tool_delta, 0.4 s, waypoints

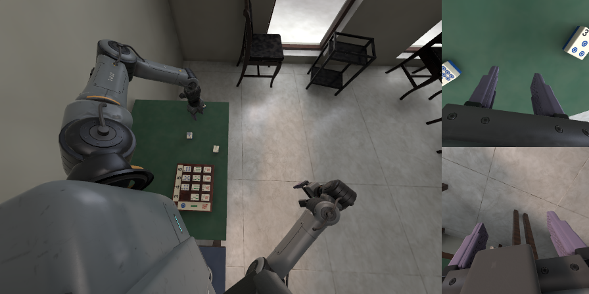R 383 710 33, 0 100 0, 51 0 -86, 94. L -147 806 533, 0 100 0, 65 0 76, 51. Base. Head 59 69. Camera 869, 0 93 36, 100 0 0

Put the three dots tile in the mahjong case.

R500500500 L562596509501500528500 B500500500
